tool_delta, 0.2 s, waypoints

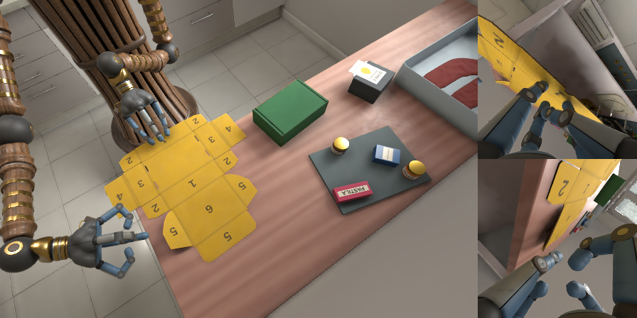R -337 720 132, 89 41 22, 43 -90 -8, 15, tips 0 0 178, 34 0 132, 0 34 132, -35 0 132. L -373 772 522, 41 71 -58, -41 71 57, 0, tips 0 -27 161, 32 -5 189, -1 -36 190, -31 -4 189. Base. Camera 1575, -7 89 46, 100 8 0

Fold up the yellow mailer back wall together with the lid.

R500499499500499500499i500500501m500500500r500500500 L500511510499500500500t500498499i500500501m500502500r500500500 B500500500
